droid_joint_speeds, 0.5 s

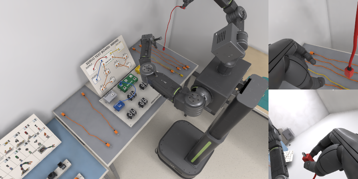R joints 104 69 -67 91 157 -72 -61, 446 -226 1387, 22 64 -74, -11 77 63, 2, tips 13 28 104, 14 48 105, 5 38 52, -9 36 47, -18 35 43. L joints 81 -1 -86 54 94 -47 17, 581 -180 1033, -28 -32 -91, -76 65 1, 19, tips 12 -17 105, 12 -61 106, 5 -36 63, -8 -34 56, -18 -33 50. Torso joints 789. Base. Camera -21 725 2067, 37 -40 -84, -75 -66 -2

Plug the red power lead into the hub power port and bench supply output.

[0.00, 0.00, 0.00, 0.00, 0.00, 0.00, 0.00, 1.00, 0.000, 0.000, 0.000, 0.000, 0.000, 0.000, 0.000, 0.000, 0.000, 0.000, 0.000, 0.000, 0.000, 0.000, 0.000, 0.07, 0.12, -0.20, 0.39, -0.34, 0.14, 0.71, 0.76, 0.000, 0.000, 0.000, 0.000, 0.000, 0.000, 0.000, 0.000, 0.000, 0.000, 0.000, 0.000, 0.000, 0.000, 0.000, 0.000, 0.000, 0.000, 0.000]
